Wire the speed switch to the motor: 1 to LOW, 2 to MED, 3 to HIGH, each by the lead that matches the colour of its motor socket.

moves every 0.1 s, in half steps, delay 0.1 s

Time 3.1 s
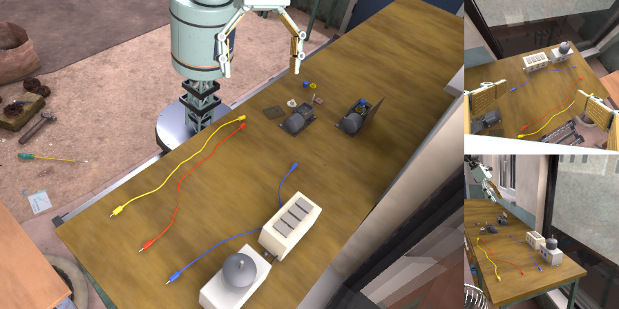C550 R530633427511584447404495472176e505465538

hold
B500496495
B500487482
B500474465
B501462449
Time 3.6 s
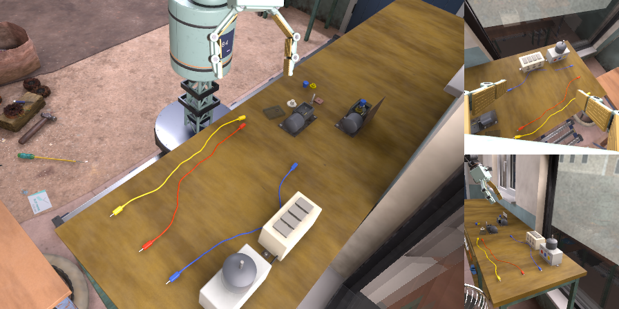C550 R522633424509584446403495476176e503465536

B503454437
B505450432
B508449431
B510453435
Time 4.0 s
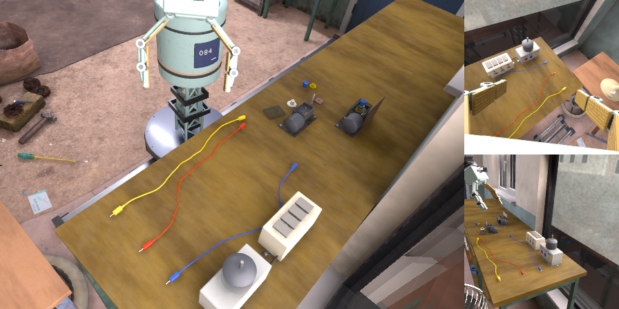C550 R485633408501584445401495491176e481465521

B510461444
B508472459
B505484476
hold
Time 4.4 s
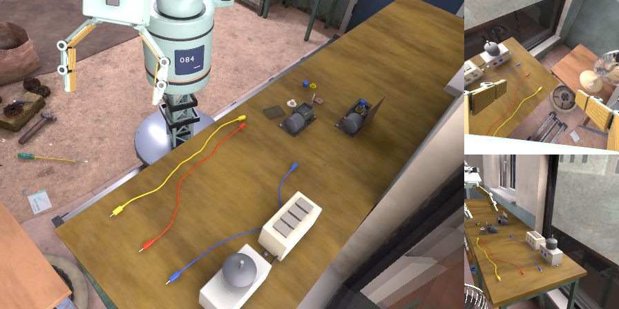C550 R442633395493584447400496507176e459465508

hold
hold
hold
hold
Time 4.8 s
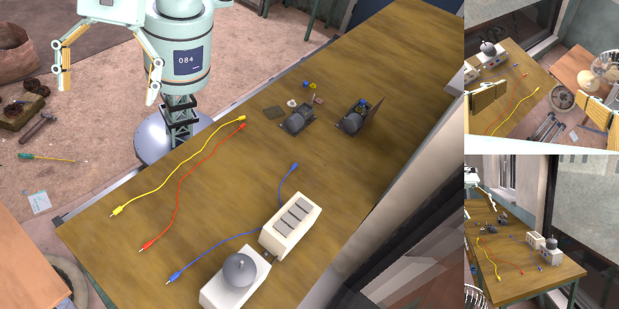C550 R441633395491584446400495508176e457465507

hold
R501500493499496503460
R506500484498492505460
R508500470498486510460
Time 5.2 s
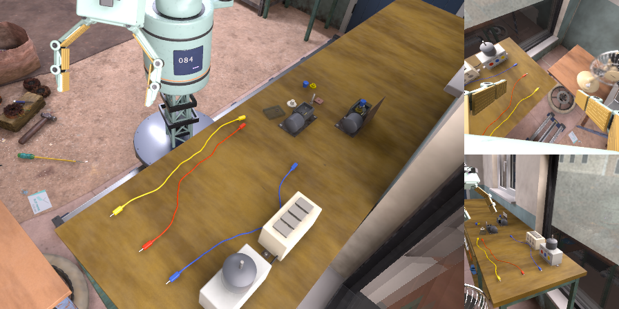C550 R441633394491583446400494507175e457465507

R510500456498482514460
R515500442495476518460
R518500439495474522460
R517498437494472525460
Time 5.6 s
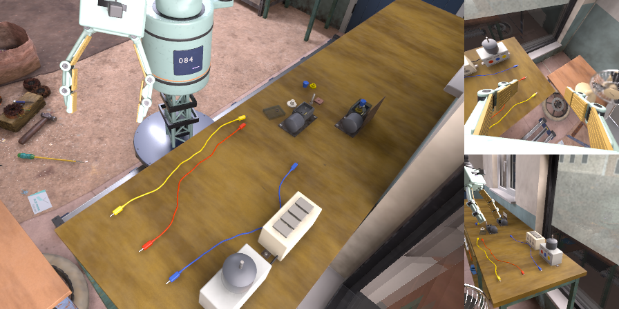C550 R443633384491581443402483492122e458467501

R518500439496472524460
R518502439496472524460
R515502442495474527460
R517502441495474527460
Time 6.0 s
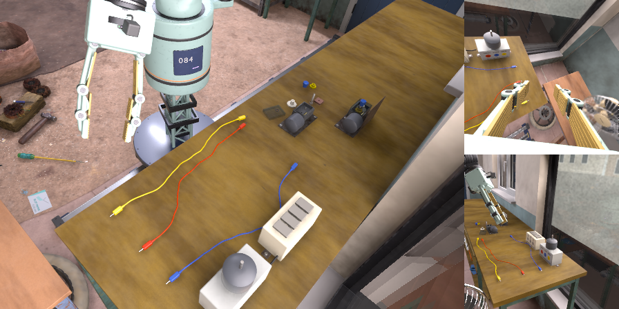C550 R446634373488579440408468476071e460471493

R516504444497474526471
R515506447497476528500
R516506449498476529500
R517508450500476529500
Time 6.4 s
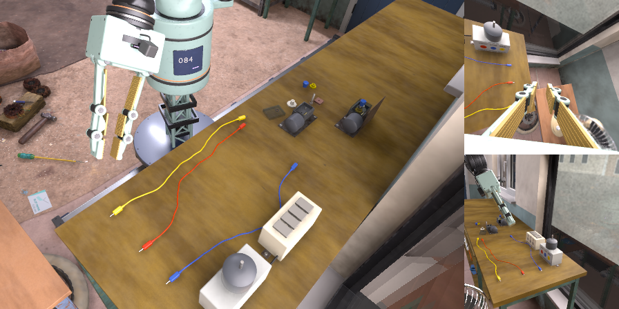C550 R449635360484575436424449459028e463475484

R514508454500476529500
R515510456502476528500
R515512457503478530500
R512514459503478530500
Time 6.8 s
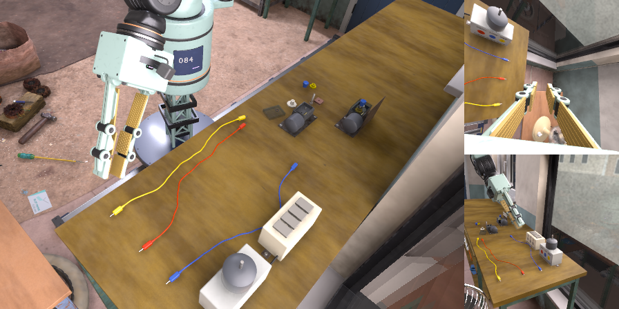C550 R452637350480573434445436446028e466480476

R515514462505478529500
R514516465505480531500
R515518466507480530500
R519520469507480530500
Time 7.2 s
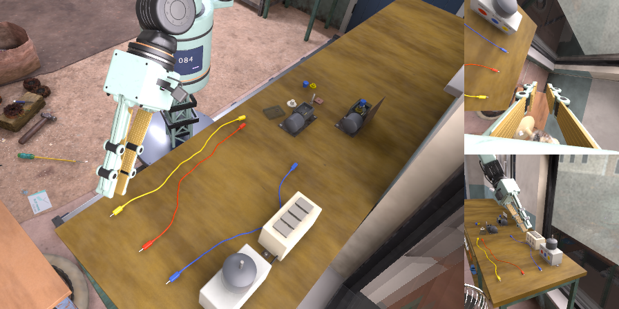C550 R454640344475571434466430437028e471485469

R515520471510480531500
R517522475510478531500
R518522476512480530500
R517524479511480528500
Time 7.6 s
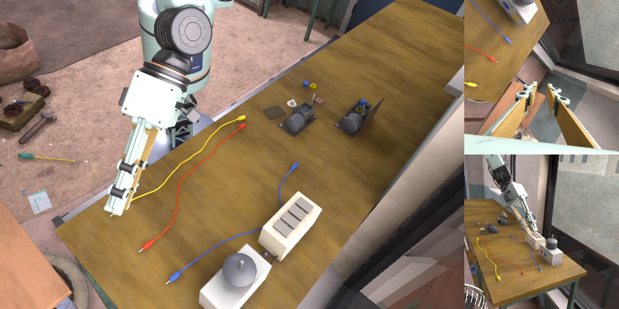C550 R458646337469570436495431428028e476490462

R519526480514480529500
R519528484515480528500
R522528485517480527500
R521532488517480527500
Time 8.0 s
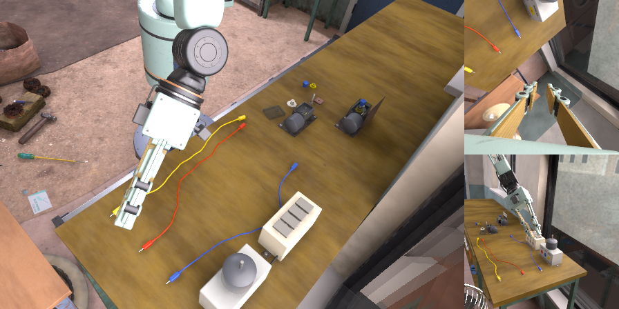C550 R462650333464570438517439422028e481496455

R522532490518480529500
R523534493520480528500
R524532495521480526500
R526536499523480525500
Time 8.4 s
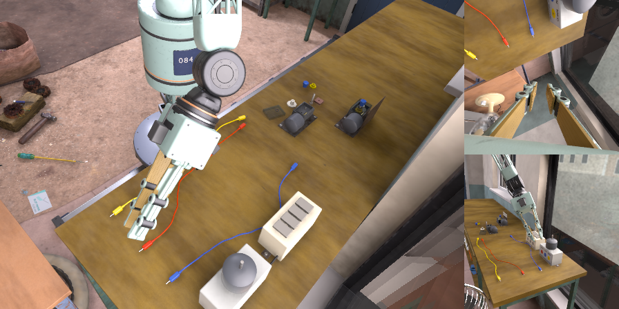C550 R467658331458571443542459419028e487503449

R526536499523480525500
R529538502524480524500
R529538504525480521500
R528536507525480519500
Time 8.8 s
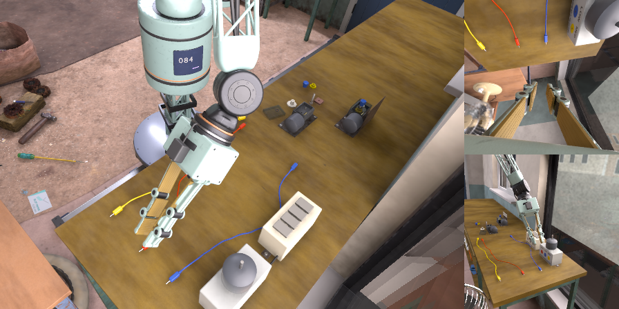C550 R473666331454572449559482421028e493509444

R523530507520484515500
R519520507514488511500
R511514504510492507500
hold
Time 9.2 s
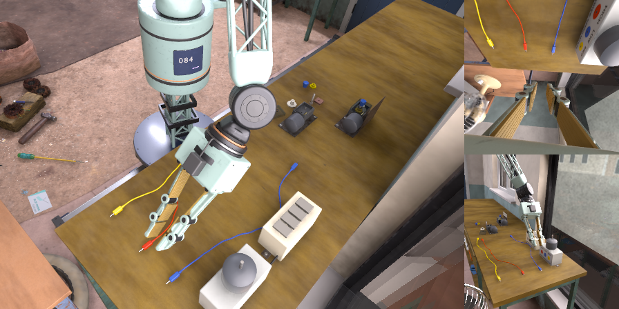C550 R477671333451574454568499427028e498515441

hold
hold
hold
R504510498
R508522498
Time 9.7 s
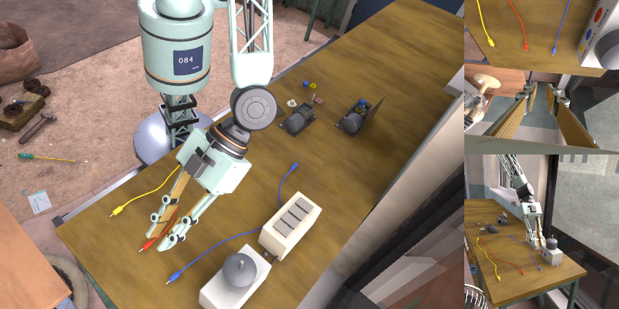C550 R478672333451574454569500427028e499515441

R517544494
R523562492498498501500
R526578490
R527584492500496500500
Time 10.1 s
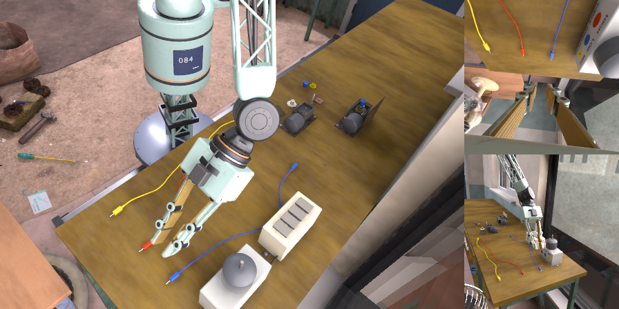C550 R481680332451574454569500427028e502521437

R523580492
R517574494
R510554498
R504532500
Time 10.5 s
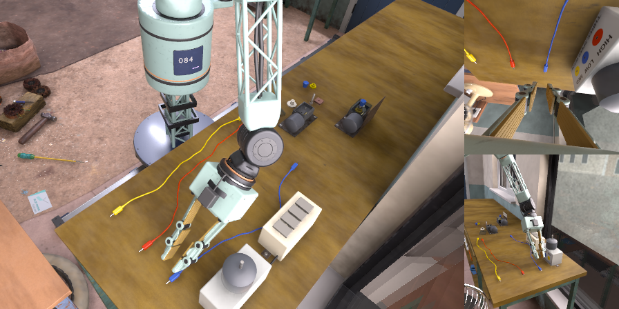C550 R485697330451574454570501428028e507534429

R502512499
R502504499499498498500
R500500500
hold
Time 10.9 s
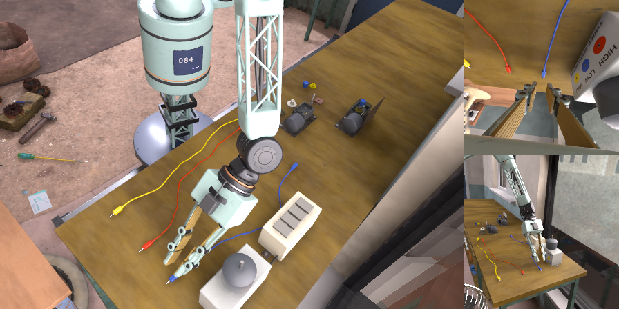C550 R486701330452574453570500429028e508537427

R500502500
R500514500
R499526498
R498544496
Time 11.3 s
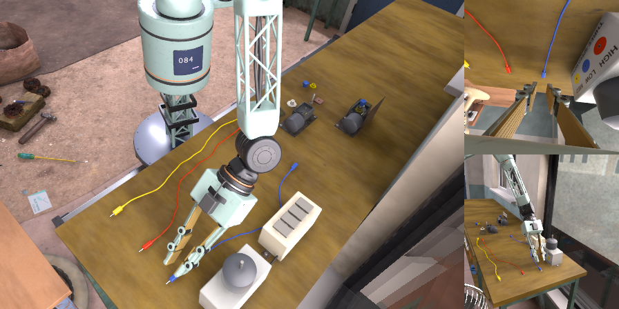C550 R486702330452574453570500429028e508538427

R499554498
R501546497499500498500
R502528499
R501510502
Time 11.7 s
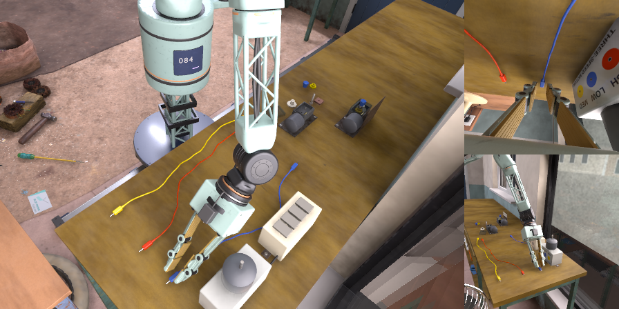C550 R486712329452574453570500429028e509545423

R501504502
hold
R500500500500500500472
hold
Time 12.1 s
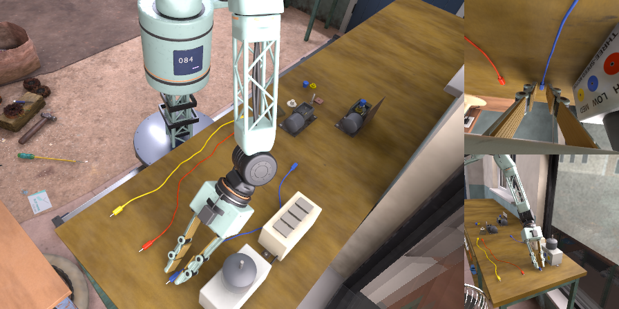C550 R486713329453574453570499429028e509546423

hold
hold
hold
hold
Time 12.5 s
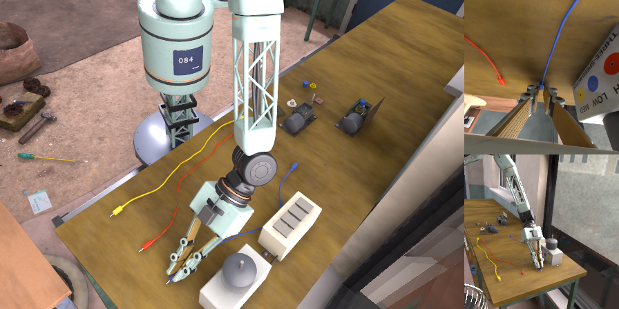C550 R486713329453574453570499429011e509546423

hold
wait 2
R500488500500498500500
R500474500500492500500
R500458504500482500500
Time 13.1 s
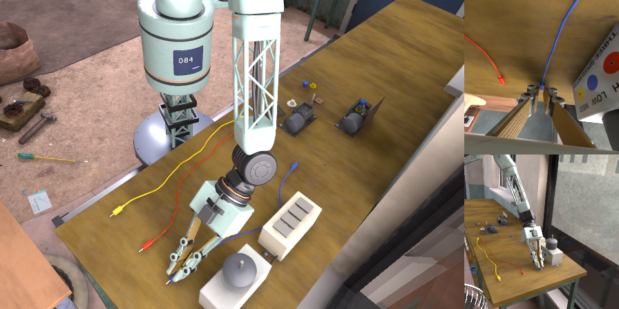C550 R486712329453574452571499430011e509546423

R503452507502470499500
R503456512502464499500
R504466514502462499500
R506476513500462500500
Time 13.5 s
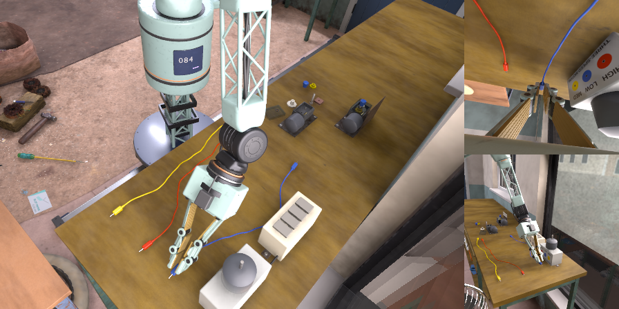C550 R487703331464574443585500447011e504535428

R508482512500460500500
R508486512501460497500
R508490512501460497500
R508492512501460497500
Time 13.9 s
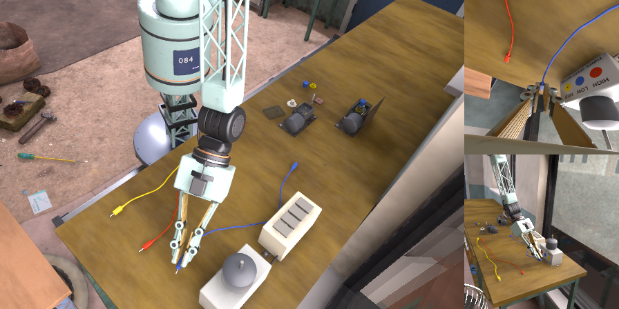C550 R488699334481574435596500472011e496527431

R510496511501460497500
R510498511501460497500
R511498510501460497500
R511500510501458497500
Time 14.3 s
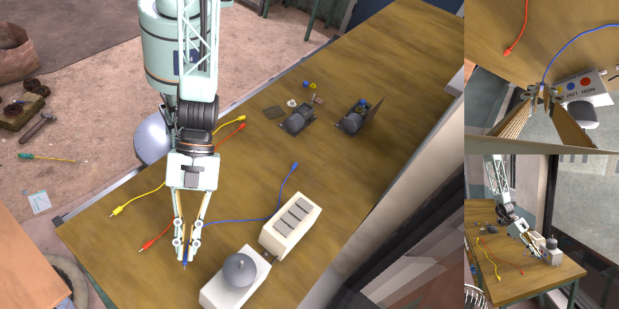C550 R490698337499574433600501500011e486524431

R511502508501458497500
R512504508501458497500
R512504508501458497500
R513506505501458497500
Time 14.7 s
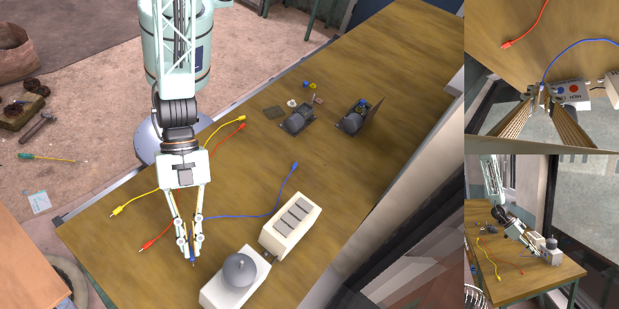C550 R493698339518575436596501528011e476523430

R515508504501458497500
R518512500499460498500
R522514499498460496500
R525516493500460496500
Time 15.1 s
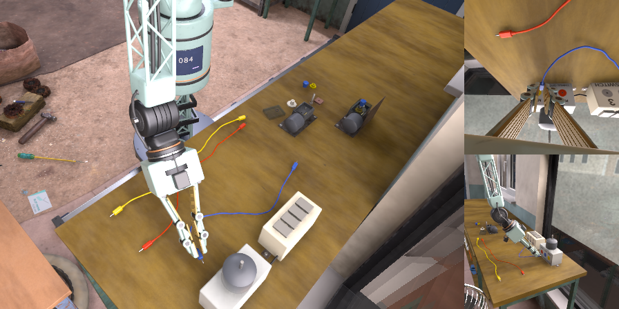C550 R496700340535575444584501554011e467525428

R528520489501462497500
R525516486499472498500
R520512486499482498500
R511506490
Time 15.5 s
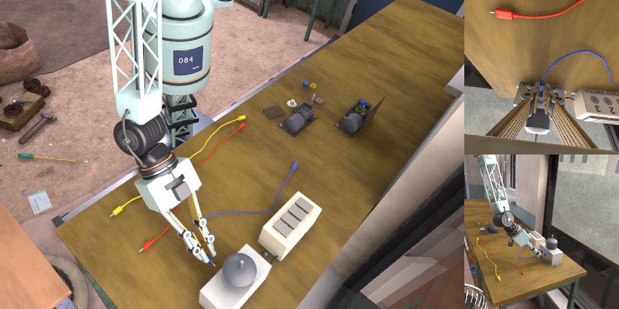C550 R502704338548575454569500572011e462532424

hold
hold
hold
hold
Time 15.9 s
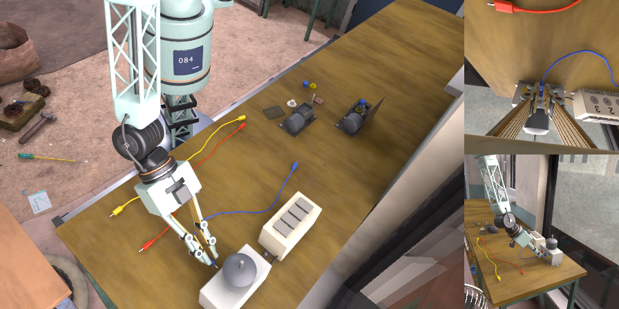C550 R503704337550574455568500573011e462533423

hold
R502498499
hold
R502500499
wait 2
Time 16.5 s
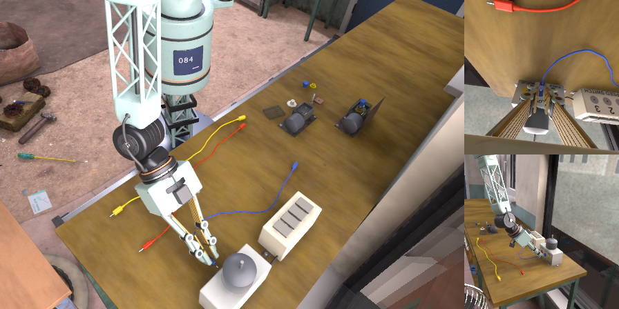C550 R503704337549574455568500573011e462533423

hold
R503500496
R507498492
R510500489501500502500
R511500490
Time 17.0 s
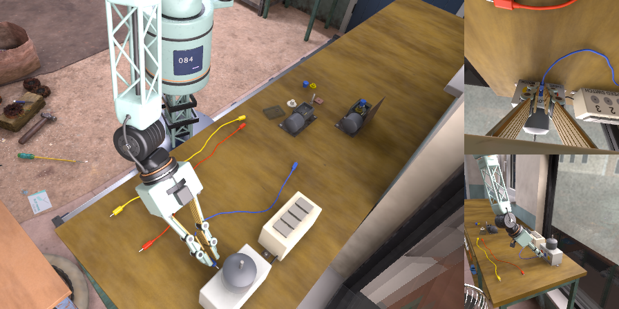C550 R504704336550574455568500574011e462534423

R511500490
R511498490
R511500490
R511500490
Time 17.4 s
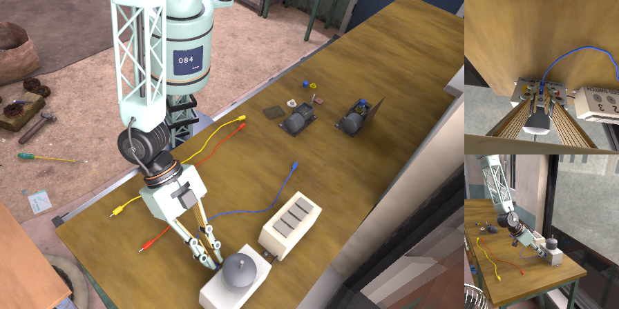C550 R506704334549575455568500573011e464534423

R511500490
R512500488497500499500
R512500488
R515500484
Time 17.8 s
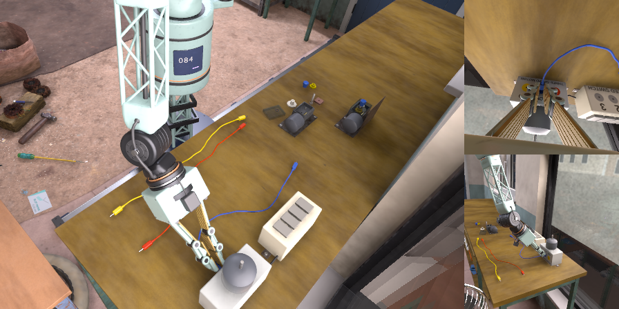C550 R507704333548575455568500574011e466534422

R518500483
R518500481
R515500484
hold
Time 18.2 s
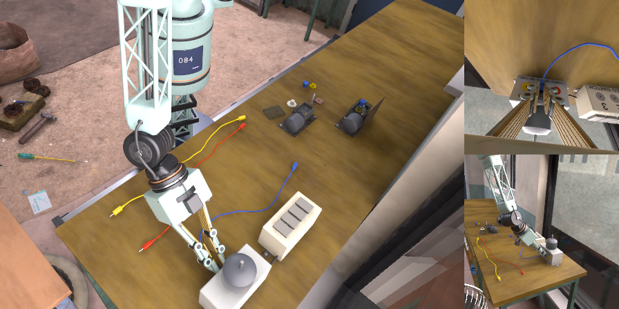C550 R508704332548576456568500573011e467534422

hold
R508500489
R502500495
R499500498
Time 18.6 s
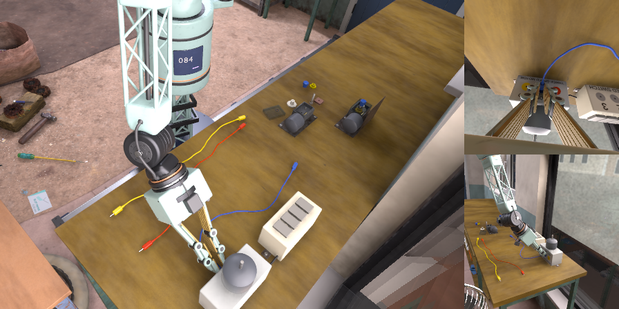C550 R508704332548576456568500573011e467534422

R498500501
hold
R499500503
hold
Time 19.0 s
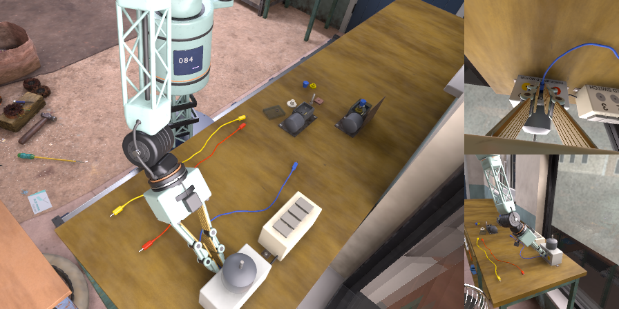C550 R508704332549574454568501573011e466535422

hold
R498500501500500500517
hold
hold
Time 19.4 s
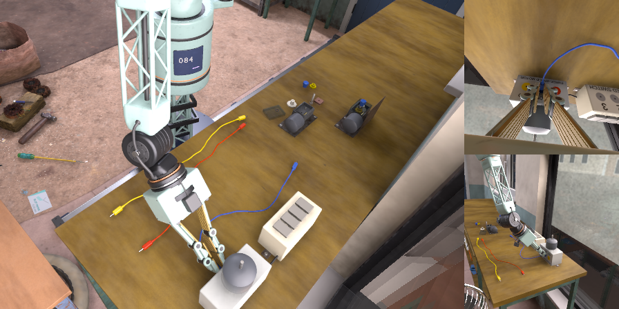C550 R508704332549574454568500573011e466535422

hold
hold
hold
R498494505
R494486511500498500500
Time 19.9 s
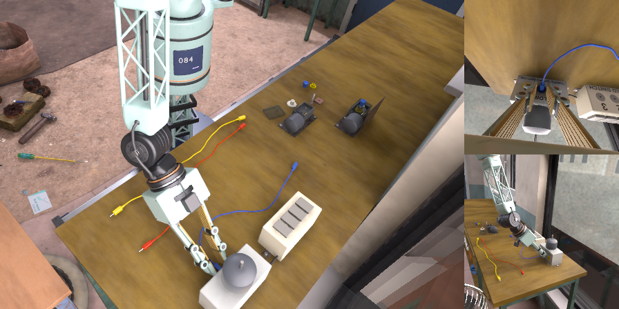C550 R508704332549574455568500573028e466535422

R497478528500490500500
R508472545500480500500
R522470561500472500500
R535474570503464501500
